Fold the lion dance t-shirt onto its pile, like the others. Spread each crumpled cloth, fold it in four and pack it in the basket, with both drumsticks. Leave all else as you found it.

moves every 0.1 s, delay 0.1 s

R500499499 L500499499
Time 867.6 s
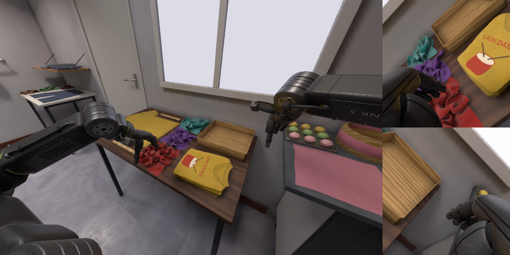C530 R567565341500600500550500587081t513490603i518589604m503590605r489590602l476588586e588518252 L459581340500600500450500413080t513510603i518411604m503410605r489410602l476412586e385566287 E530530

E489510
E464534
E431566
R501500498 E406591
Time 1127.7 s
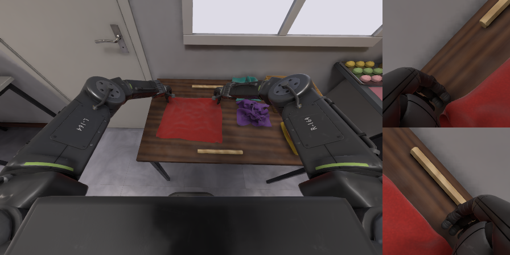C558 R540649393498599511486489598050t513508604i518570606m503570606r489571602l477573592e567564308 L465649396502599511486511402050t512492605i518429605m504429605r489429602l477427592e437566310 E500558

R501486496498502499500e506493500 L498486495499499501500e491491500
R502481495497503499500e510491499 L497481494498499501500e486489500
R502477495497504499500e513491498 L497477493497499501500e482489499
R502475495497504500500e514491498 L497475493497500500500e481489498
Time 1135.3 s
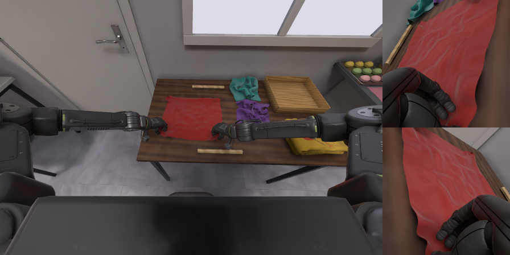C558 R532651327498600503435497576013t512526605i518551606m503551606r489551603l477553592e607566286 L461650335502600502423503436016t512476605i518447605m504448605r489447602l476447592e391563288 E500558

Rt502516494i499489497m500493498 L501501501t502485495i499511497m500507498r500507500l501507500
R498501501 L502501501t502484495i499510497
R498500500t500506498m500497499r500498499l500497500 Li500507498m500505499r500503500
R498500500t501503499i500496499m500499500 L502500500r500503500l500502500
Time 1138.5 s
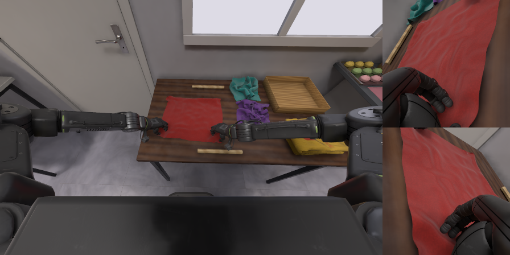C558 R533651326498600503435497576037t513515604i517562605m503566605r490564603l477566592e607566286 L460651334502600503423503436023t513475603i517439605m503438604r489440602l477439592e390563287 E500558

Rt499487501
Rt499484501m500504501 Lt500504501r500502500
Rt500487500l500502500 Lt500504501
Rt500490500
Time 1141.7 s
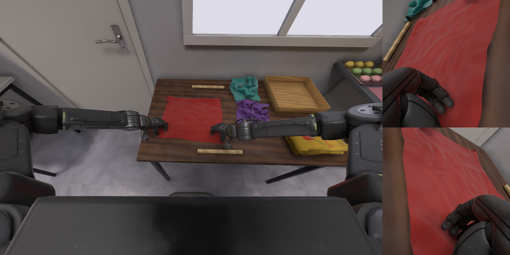C558 R533651326500600500435500576046t512510605i518569606m503569605r490569603l477571592e606565287 L460651334500600500424500435027t512480604i518440605m503440605r490445602l477443592e391562289 E500558

Rm500499500
R500502500t501500500
hold
hold
hold
R500503499i500501499
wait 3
Ri500500501m500500501 L500501499t500501500i500499500r500499500l500499500
L500500499t500505500i500496500m500496500r500493500l500494501
L500499499t500510500i500491500m500491500r500490500l500487500
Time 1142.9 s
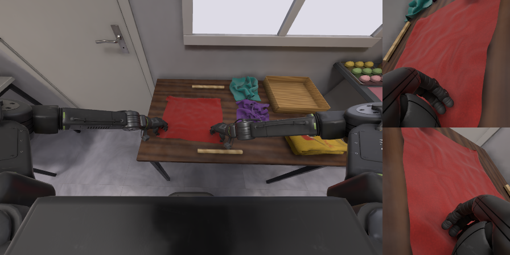C558 R533651327500600500435500576047t512510605i518569605m503568605r490569603l477571592e606565287 L460651334500600500424500435028t512481604i518440605m503440605r489445602l477443592e391561289 E500558

L501499500t500511500i500490500m500490500r500486500
Li499491500l501492499
R501503499500500500500m500501501 L502499501l500496500
Rt502501500 Li500499500l500497500
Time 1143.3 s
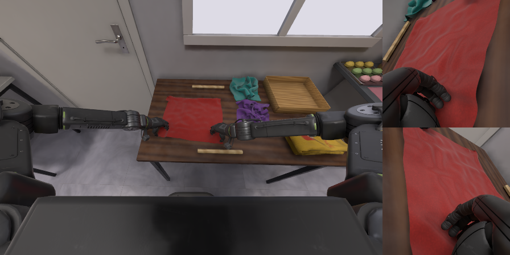C558 R533651327500600500435500576047t512509605i518569606m503568605r490569603l477571592e606565287 L460650334500600499424500435049t512491604i518429605m503430605r489431602l477430592e391561289 E500558

Rt502501499 Lr500499500
Rm500501500 L501501500501500500500
L501502500
Ri500499499
L500502499
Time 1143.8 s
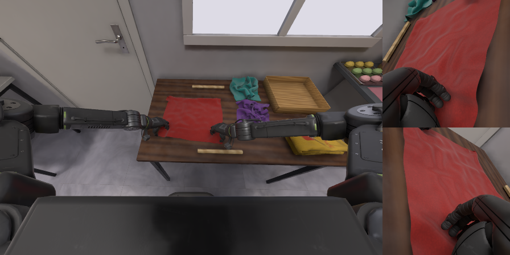C558 R533651326500600501435499576046t514510604i518569606m503568605r490569603l477571592e607565287 L460651335500600500424500435050t512492604i518429605m503430605r489429602l477428592e392562289 E500558

Rt500500501 Lm500499501
Rm500501501
Rt499500501i500501501
hold
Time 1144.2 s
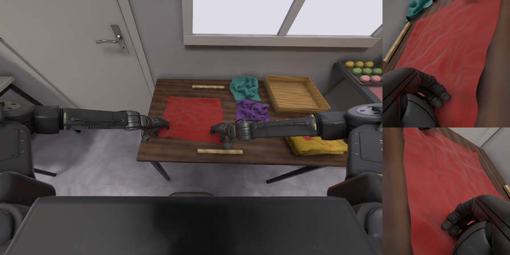C558 R533651327500600501435499576045t514511604i518568605m503569605r490569603l477571592e607565287 L460651335500600501424501435050t512492604i518429605m503430605r489429602l477428592e391562289 E500558

Li500500501
Rt499499500 L500502499499500501500t500499501m500499501
R500502499
R500502499499500499500
hold
Lt500498500m500501500r500504500l500504500
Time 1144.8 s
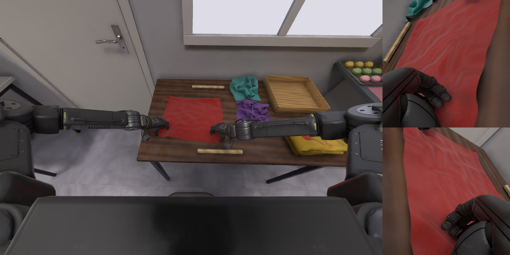C558 R533651327500600500435500576046t513511604i518569606m503569605r490569603l477571592e606565287 L460651335500600500424500435049t512492605i518429606m503430605r489429602l477428592e391562289 E500558

Rt499499501 L500503499499500501500t501493499i500502499m500502499r500505500l500505500
Rt500499500 Lt501490499i500504500m500503500
Li500505500m500504500r500504500l500503500
R501503499 Li500505500m500504500r500504500l500504500
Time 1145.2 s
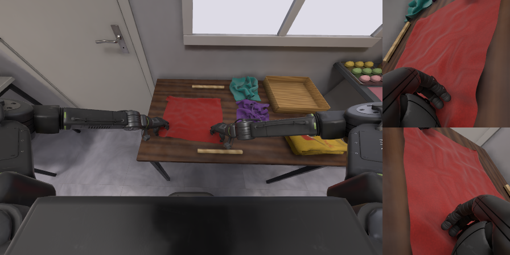C558 R533651327500600500435500576046t513510605i518569606m503569605r490569603l477571592e606565287 L460651335500600500424500435043t513486604i518430605m503432605r489434602l477432592e392562289 E500558

Lt500499500i500505500m500504500r500505500l500505500
Ri500500499 Lr500504500l500504500
Rt500501500 Lt499501500m500502500r500503500l500503500
Rt500503500i500497500m500498501r500497500l500498500 Lt500499500i500505500m500502500r500503500l500502500
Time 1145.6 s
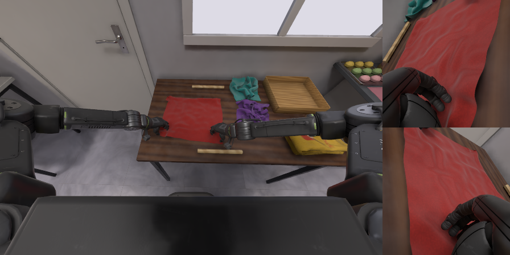C558 R533651327500600500435500576047t513510604i518569605m503569605r490569603l477571592e606565287 L461651335500600500424500435035t513482604i518432605m503436605r489439602l477438592e392562289 E500558

R500502500t500508500i500492500m500492500r500492500l500492500 L500503499t500493499i500508499m500504500l500502500
Rt500512500i500488500m500488500r500488500l500489500 Lt501487497i500511498m500505499
R499503501t500512500i500488500m500488500r500487500l500489500 L500503500t501485496i500512498m500506499r500502500l500502500
Rt500511500i500490500m500489500r500494499l500490500 L501503500t501488497i500509499m500506499r500503500l500503500
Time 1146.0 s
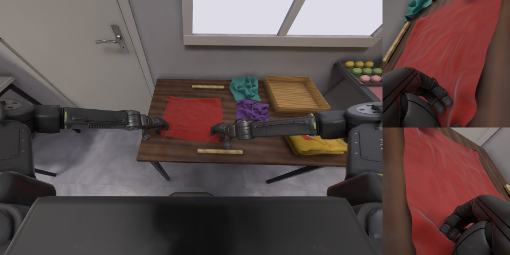C558 R533651327501600500435501576031t513517605i518559605m503561605r490559603l477562592e606565287 L461651335500600500424500435021t513474603i518440604m503441604r490442602l477440592e392562289 E500558

R499503501500500500500t500507500i500496500m500495500r500495499l500495500 Lt500492498i500507499r500504500l500504500
Ri500495500m500495500l500497500 L501503500t500495499i499507499m500504500r500504500l500504500
R500502500t500501500i500498500m500499500r500496500l500497500 Lt500496499i499506499m500504500r500504500l500504500
R500502500t501508498i500494499m500497500r500495500l500494500 L501503500i499506499r500503500l500504500
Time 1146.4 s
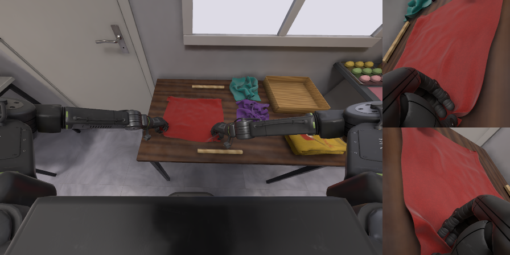C558 R532651327500600500435500576018t512524605i518555606m503553605r490553602l477555592e606565288 L461651335500600500424500435005t514464600i518446604m503446604r490446602l477444592e392562290 E500558

R499502500t501515495i499490497m500496498r500495500 Lt500497500i500506500m500503500r500503500
R499503501t502517494i499489497m500495498r500496500l500496500 L500503500l500503500
Rt501510497 L500503500t500496499i500506499m500503500r500503500
R499501501t500503499i500495499m500498500 L500503500t500495498i500507498m500503499r500503500l500503500
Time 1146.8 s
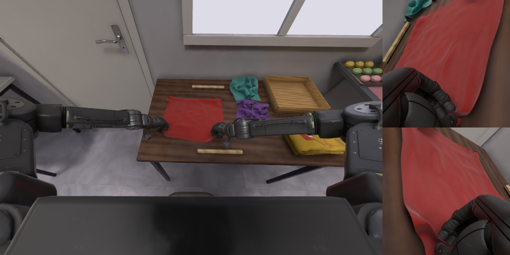C558 R532651327500600500435500576001t513536601i517549604m503549604r490548602l477549592e605565288 L462651336500600500424500435001t514463601i518449604m503450604r490450602l477448592e393562290 E500558

R499502501t500502500i500496499r500498500l500499500 L500503500t500496499m500503500r500503500
Rt500500501i500497499l500498500 L500503500t500497499i500505499l500502500
Rt500499501i500499500r500498500 L500503500t500498499m500501500
Rt500498501m500500501r500498500l500498500 Lt500499500i499503500r500501500l500502500
Rt500497501r500498500 Lt499501501i500502500r500501500
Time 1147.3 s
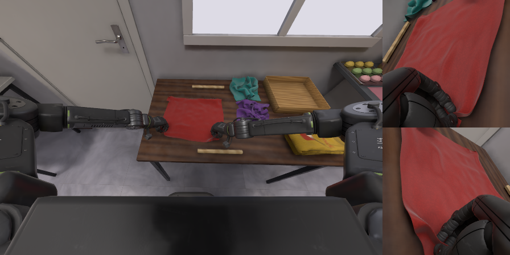C558 R532651328500600500435500576001t513534603i517547604m503548604r490546602l477547592e605565289 L462651336500600500424500435000t514463601i518450604m503452604r490453602l477451592e393562290 E500558

Ri500500501 Lt499503501i500501500
Rl500499500 Lt499503502m500500501r500501500
Rt500497501r500499500 Lt499504502i500499501m500499501
Rr500499500 Lt499504501
Rl500499500 Lm500499501r500501500l500501500
Rr500499500 Lt500502501
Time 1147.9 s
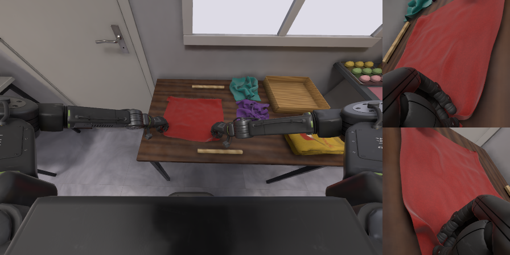C558 R532651328500600500435500576003t513532604i517547605m503547605r490543602l477545592e605565289 L462651336500600500424500435003t513468603i518451604m503452604r490454602l477453592e393562291 E500558

Lt500501501r500501500
Lt500501501
Rt500501500i500499500m500499500 Lt500498499i500501500m500501500r500501500l500501500
R500502499t500506498i500497499m500498499 L499503499t501493498i500503500m500502500
R500501499t501511496i500494498m500497499 L499502499t501488496i499506498m500503499
Rt501512496i500493498m500497499 Lt501489496m500503499
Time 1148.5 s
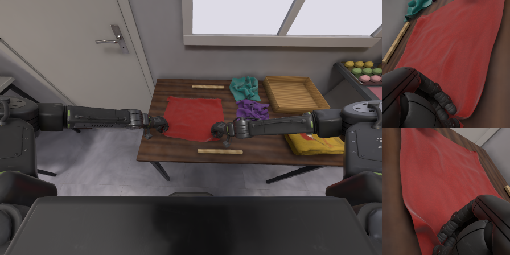C558 R532651328500600500435500576001t513533603i518546605m503546605r490543602l477544592e605565289 L462651336500600500424500435002t513467603i518451605m503453605r490456602l477454592e393562291 E500558

Lt501490496i499506498m500503499r500501500l500501500
Rm500497499r500499500l500499500
Rt501512495i499493497m500496499r500498500l500498500
Li500507498
Lt501490496
hold
Lm500503499
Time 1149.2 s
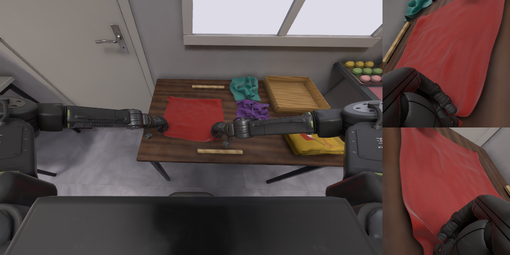C558 R531651328500600500435500576000t513534603i518546605m503545605r490541602l477542592e605565288 L462651336500600500424499435000t513465603i518452605m503455604r490457602l477455592e393562290 E500558

Lr500501500
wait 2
R501497501 L499498500
R501493502 L499494502
R500487504 L499488504l500501500
R500483505 L500483505
R500480506 L500479506
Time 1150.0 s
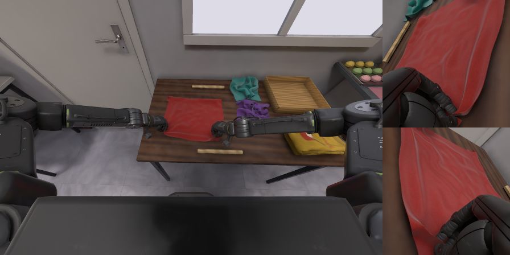C558 R532649328501600500435501576000t513534603i518547605m503545605r490541602l477542592e605563288 L462649336499600499424499435000t512464603i518452605m503454605r490458602l477455592e393560290 E500558

R500478507 L500478506e499485501
R500478507 L500478507e500489501
R500478507 L500479507e498490499
R500480506 L500481506e499495499
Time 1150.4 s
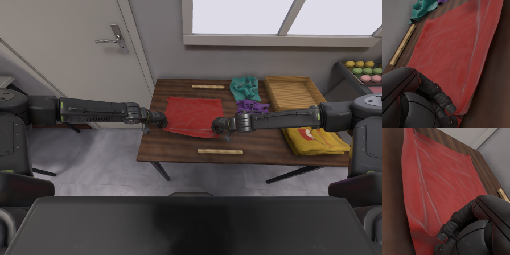C558 R532644330501600500435501576000t513534603i518547605m503545605r490541602l477542592e605559289 L462644338499600500424499435000t512464603i518452605m503454605r490458602l477456592e393556291 E500558

R500484505 L500483505e498497498
R500489503
L500494501
hold
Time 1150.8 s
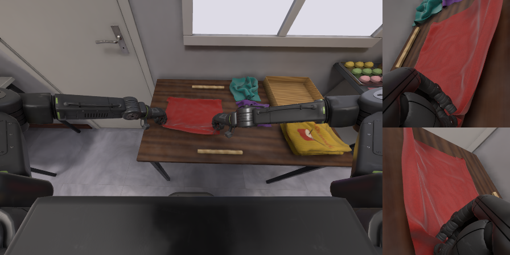C558 R532639332501600500435501576000t513534603i518547605m503545605r490541602l477542592e605555289 L462639340499600499424499435000t512464603i518452605m503454605r490458602l477456592e392555290 E500558

hold
L500499499
hold
R500498499 L500498499
R500492501 L500492501
R500485504501500500500 L500485503
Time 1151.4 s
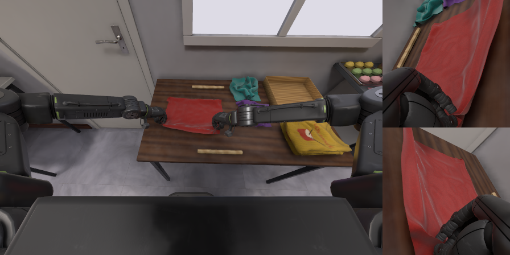C558 R531638333501600500435501576000t513534603i518547605m503545605r490541602l477542592e605554289 L462638341499600499424499435000t512464603i518452605m503454605r490458602l477456592e392555290 E500558

R500478508502500500500 L500478506501499499500
R500472510 L500473507502498499500
R500468513503500500500e502482498 L500468510503498499500
R500465515503500500500e501483498 L500465512503498499500
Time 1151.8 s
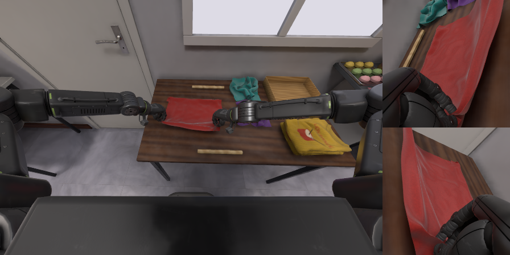C558 R531633335501600501435500576000t513534603i518547605m503545605r490541602l477542592e605551289 L462633342500600500424500435000t512464603i518452605m503454605r490458602l477456592e391552289 E500558

R500463517503500500500 L500462515503498499500e501482500
R500460520504500500500 L500460516504498499500
R500459522504500500500 L500459518504498500500
R500459524505500500500 L499459520505498500500
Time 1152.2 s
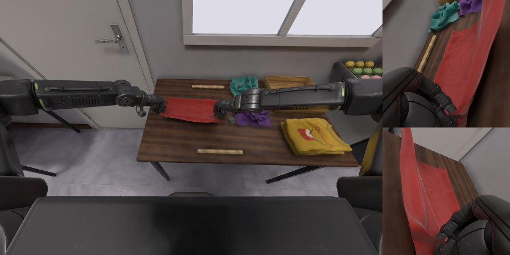C558 R531623339501600503435498576000t513534603i518547605m503545605r490541602l477542592e606545289 L462623346501600503426502433000t512464603i518452605m503454605r490458602l477456592e390547288 E500558

R499458527505500500500 L499459523505498500500
R499459530506500500500 L499459526506499499500
R499459533507499500500 L500458530507499499500
R500460536507499499500 L500459532507499499500e510485507
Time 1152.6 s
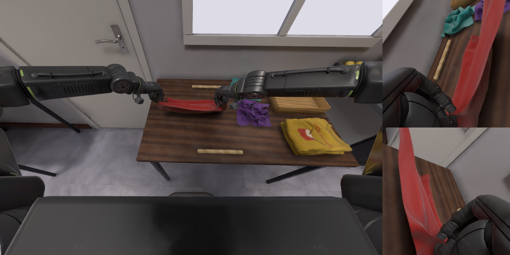C558 R531609348500600509435494576000t513534603i518547605m503545605r490541602l477542592e604538289 L462609354501600509427506432000t512464603i518452605m503454605r490458602l477456592e391542288 E500558

R500460539508499499500 L500459535508498499500
R500461541508498499500e484484509 L500461537508498500500
R500462542509498500500e483486510 L499462539509498500500
R500464543509498500500e482488511 L500464540509498500500
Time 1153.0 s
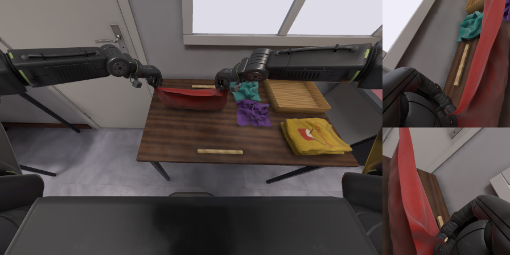C558 R531597360501599516434489575000t513534603i518547605m503545605r490541602l477542592e601533290 L462597365502599516428512431000t512464603i518452605m503454605r490458602l477456592e394538290 E500558

R500465543509498500500 L499465540509498500500
R500466543509499499500 L500466540509499500500
R500468542509499499500 L500468539509499500500
R500470541509499500500 L500470539509499499500
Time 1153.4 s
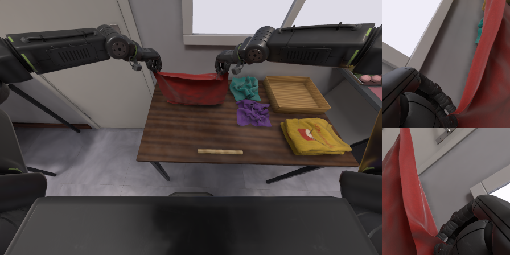C558 R531587374501597524432483572000t513534603i518547605m503545605r490541602l477542592e596529293 L462587377501597524429518431000t512464603i518452605m503454605r490458602l477456592e398536293 E500558

R500472540508499500500 L500472538508499499500
R500474539508499500500 L500474537508499499500
R500476537507500500500 L499476535508499500500
R500478535507500500500 L499478533507499500500
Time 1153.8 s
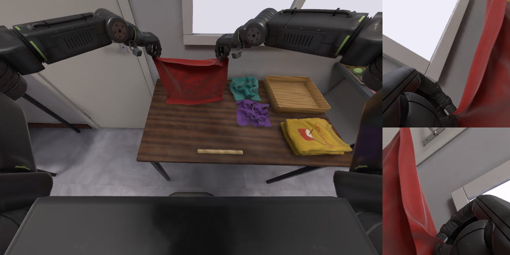C558 R531579385501595531432478570000t513534603i518547605m503545605r490541602l477542592e591531297 L462579388502595531430523433000t512464603i518452605m503454605r490458602l477456592e404536298 E500558

R500481532507500500500 L499480530507499500500
R500482529506500500500 L500482528506499500500
R500485526506500500500 L500485525505499500500
R500487522505500500500 L500487522505500500500
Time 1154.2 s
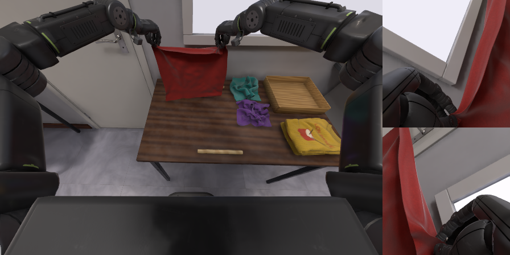C558 R531572397501592538431473567000t513535603i518547605m503545605r490541602l477542592e585533301 L461572400502592538431529434000t512464603i518452605m503454605r490458602l477456592e410538302 E500558

R501491515 L500491514
hold
R500497502
Re495499502 L500498499
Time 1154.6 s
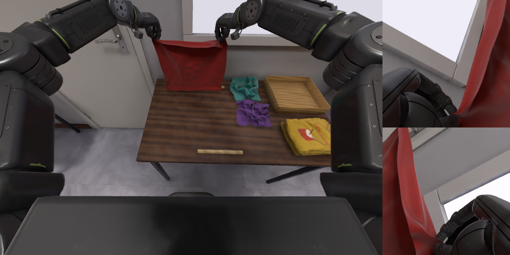C558 R531569404501591541431470566000t513535603i518547605m503545605r490541602l477542592e581535303 L462569406502591541431531435000t512464603i518452605m503454605r490458602l477456592e415539304 E500558

hold
hold
hold
hold
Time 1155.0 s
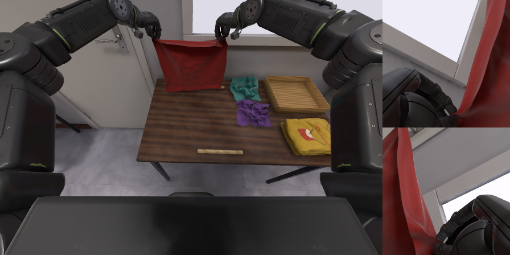C558 R531568404501591542431470566000t513535603i518547605m503545605r490541602l477542592e580535304 L461568406502591542431531435000t512464603i518452605m503454605r490458602l477456592e416539305 E500558

hold
hold
hold
R500499497 L500498497
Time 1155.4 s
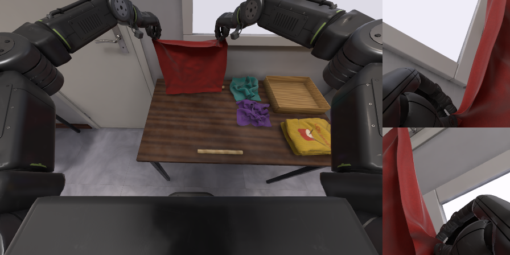C558 R531568404501591542431470566000t513535603i518547605m503545605r490541602l477542592e580534304 L462568406502591542431531435000t512464603i518452605m503454605r490458602l477456592e416539305 E500558

hold
hold
hold
hold
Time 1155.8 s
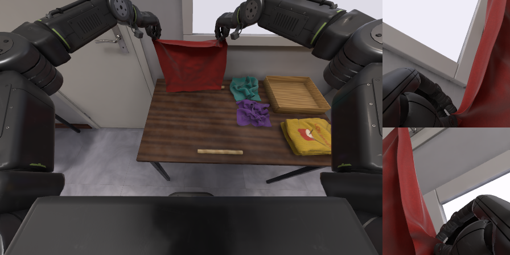C558 R531568404501591542431470566000t513535603i518547605m503545605r490541602l477542592e580534304 L462568406502591542431531435000t512464603i518452605m503454605r490458602l477456592e415539304 E500558

hold
hold
hold
hold
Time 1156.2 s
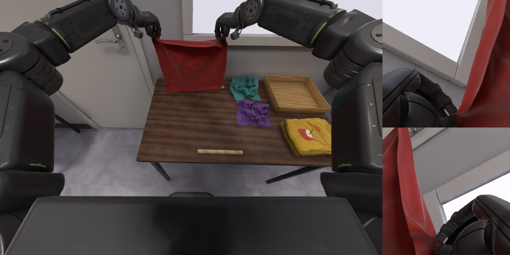C558 R531568404501591542431470566000t513535603i518547605m503545605r490541602l477542592e580534303 L461568406502591542431531435000t512464603i518452605m503454605r490458602l477456592e415539304 E500558

hold
hold
R500502494 L500502494e499497499
R500505489501500499500 L500506489
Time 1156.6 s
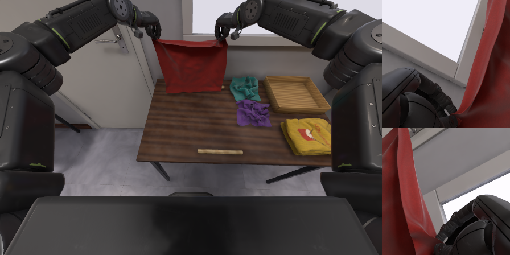C558 R531568404501591542431470566000t513535603i518547605m503545605r490541602l477542592e580534304 L461568406502591542431531435000t512464603i518452605m503454605r490458602l477456592e415539304 E500558

R500509483 L500509483500499500500
R501511480 L500512479
R501513477500500500500 L500513477500499500500
R501515475499500500500 L500515475
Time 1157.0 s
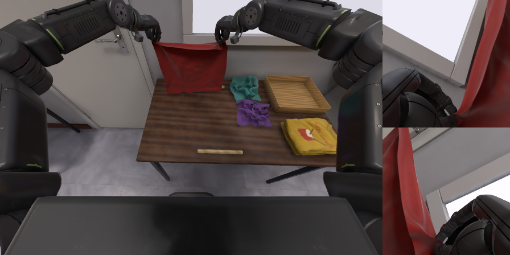C558 R531570400502590543431470566000t513535603i518547605m503545605r490541602l477542592e584533302 L462570403502591542431532435000t512464603i518452605m503454605r490458602l477456592e412537302 E500558

R500515473497500500500e513493491 L500515473498500501500
R500517471496500500500e513494491 L500516471496500500500
R500517470495500500500e512494491 L500518470495500500500
R501520469494500500500e512497492 L500519470494500500500
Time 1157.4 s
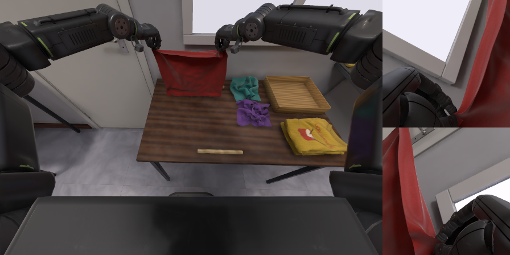C558 R531575393502591541431471567000t513535603i518547605m503545605r490541602l477542592e588530299 L461575395501591541431530434000t512464603i518452605m503454605r490458602l477456592e406536299 E500558

R500521469494500500500e511499493 L501521469494500500500
R500524469494500500500e511501493 L501523469494500500500
R500526469494500500500e510504495 L501526469494500500500
R500528469494500500500e510505495 L501528469494500500500
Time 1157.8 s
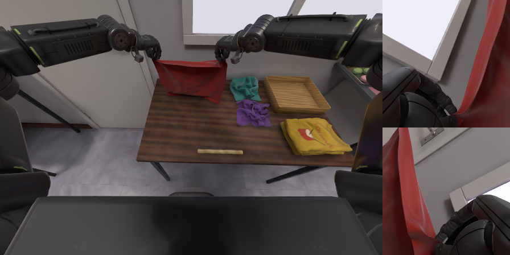C558 R531581386502593537431474568000t513535603i518547605m503545605r490541602l477542592e592529296 L461581388501593537431527432000t512464603i518452605m503454605r490458602l477456592e401535295 E500558

R501529469493500500500e510506495 L501529469493500500500
R501531469493500501500e509508496 L501531468493500500500
R501532468493500501500 L501532468493500501500
R500533468492500500500 L501532468493500501500
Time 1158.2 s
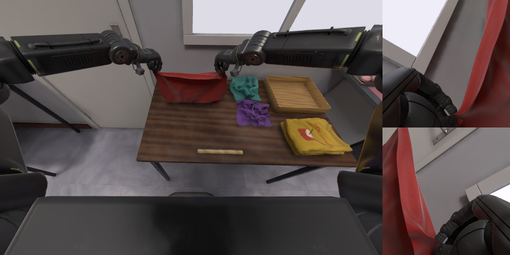C558 R531589377502595531431478570000t513535603i518547605m503545605r490541602l477542592e596531294 L462589379501595531432523431000t512464603i518452605m503454605r490458602l477456592e398536293 E500558

R500533467492499500500 L501532467492500500500
R500532467491499500500 L501532467491501500500
R500532467490499500500 L501533467490501500500e495507497
R501532467489499500500 L501532467489501500500
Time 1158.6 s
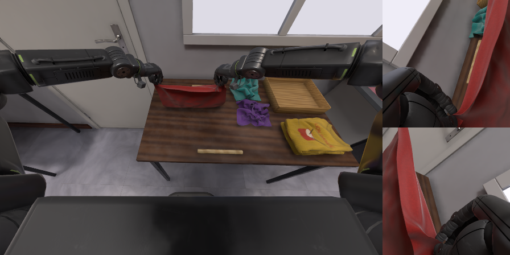C558 R531600366501597523431484571000t513535603i518547605m503545605r490541602l477542592e599534292 L462600368500597523431517429000t512464603i518452605m503454605r490458602l477456592e394539291 E500558

R501532468488500500500e506516499 L500533468488500500500i500507498
R501533468487500500500e506518499 L500532468487500500500
R500532469487500500500 L501532469486500501500
R500531469486500501500 L501531469486500501500t502490497
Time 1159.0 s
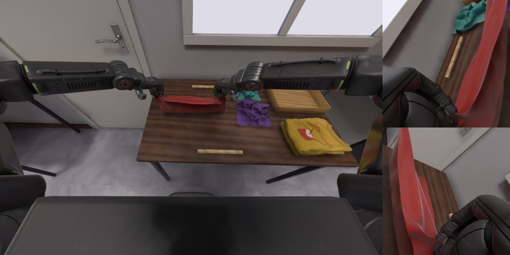C558 R532609357501599513431491572000t513535603i518547605m503545605r490541602l477542592e601539292 L462609359500599513431510428000t512464603i518453605m503454605r490458602l477456592e393541290 E500558

R500531469486500501500 L501531469486500501500m501503499
R500530470486500501500 L501530469487500500500t502490496r500501500
R500529470487500500500 L501529470487500500500t502490496i499508497m500504498l500501500
R501527471488500500500t501511496 L500528470487500500500m500505498
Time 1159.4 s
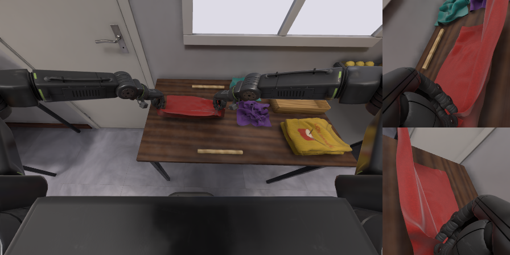C558 R531620347500600497431502572000t513535603i518547605m503545605r490541602l477542592e602543292 L462620349500600497431497428000t513464603i518452605m504454605r490458602l477456592e393544290 E500558

R501526470488500500500e504518498 L500525471488500500500
R501524470488500500500 L501524470488500500500
R501522471489500500500 L501522471489500500500
R500520472490500500500i499492497 L501521471489500500500e499513500
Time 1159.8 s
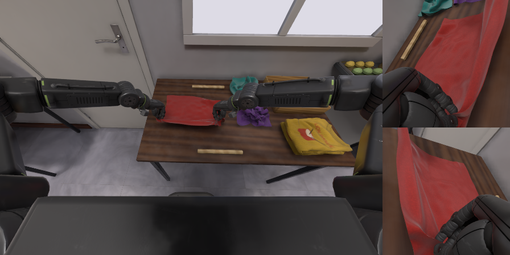C558 R532628338500599484431512572000t513535603i518547605m503545605r490541602l477542592e603547291 L462628340500599484431488428000t513464603i518452605m503455605r490459602l477457592e393547290 E500558

R500520474491500500500 L500520474490500500500e499513499
R500519476491500500500 L500519476491500500500e499513499
R500519479492500500500 L500519479493500501500
R500518481493500500500 L500518481494500501500
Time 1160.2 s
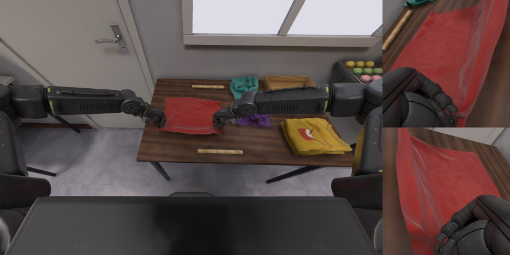C558 R532634331500597475431518570000t513535603i517547605m503545605r490541602l477542592e603551291 L462634332500597474431481430000t513464603i518452605m503455605r490459602l477457592e392551290 E500558

R501518483494500500500 L500517484495500501500
R501516486 L500516486495500500500
R500511490497500500500 L500511490
R500506494
